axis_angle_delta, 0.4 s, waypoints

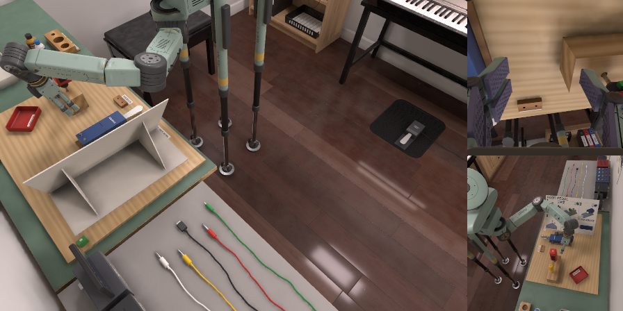R 701 -22 126, -22 -15 -96, -1 -99 16, 78. Base. Camera 833 966 941, -40 -41 -82, -72 70 -1

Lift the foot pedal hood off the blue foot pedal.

position: -0.6 11.7 -1.3; rotation: 0.56 -0.82 0.07 15.3; gripper: 7.8
base: 0.0 0.0 0.0
